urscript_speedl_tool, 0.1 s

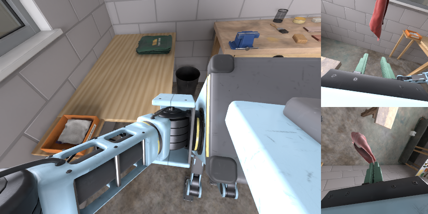R -7 195 -311, -6 91 -41, 38 -36 -85, 1. L 340 481 -315, -94 35 1, 1 1 100, 37. Base. Camera 1481, -6 77 63, 100 8 0

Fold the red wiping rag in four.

speedl(in_tool([0.000, 0.000, 0.000, 0.00, 0.00, 0.00]), a=5) # right
rq_move(255) # right
speedl(in_tool([0.000, 0.000, 0.000, 0.00, 0.00, 0.00]), a=5) # left
rq_move(170) # left
set_base([-0.328, 0.016, -0.20])
